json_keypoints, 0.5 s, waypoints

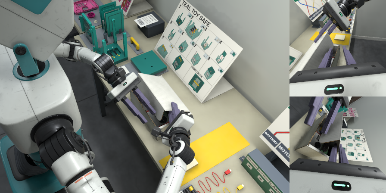R 481 -163 920, 48 80 -36, 61 -1 79, 8. L 382 -139 905, 28 -78 -57, -94 -34 0, 43. Base. Camera 57 -634 1770, 33 53 -78, 85 -52 1
{"right": {"points": [423.5, -259.7, 962.6, 472.1, -163.0, 908.9, 489.0, -163.2, 930.9]}, "left": {"points": [349.0, -45.8, 973.2, 352.6, -149.7, 905.4, 412.1, -128.3, 905.4]}, "base": [0.0, 0.0, 0.000]}

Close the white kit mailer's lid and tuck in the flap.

{"right": {"points": [409.4, -259.2, 940.9, 465.3, -161.8, 896.4, 478.2, -162.1, 920.2]}, "left": {"points": [346.1, -42.3, 960.2, 349.6, -145.4, 891.1, 409.7, -123.5, 891.0]}, "base": [-0.2, 0.0, 0.000]}
